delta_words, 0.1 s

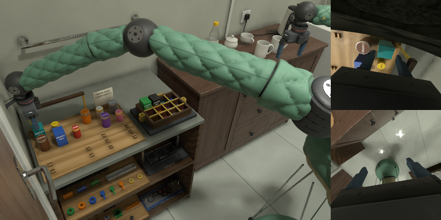R 625 591 1139, 0 100 0, 96 0 26, 110. L -530 755 794, -5 100 8, -54 -10 84, 57. Base. Camera 1609, 2 65 76, 100 -3 0

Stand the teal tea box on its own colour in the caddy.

R right 0 tipaway 0 L down 7 away 1 tipaway 0 B500500500
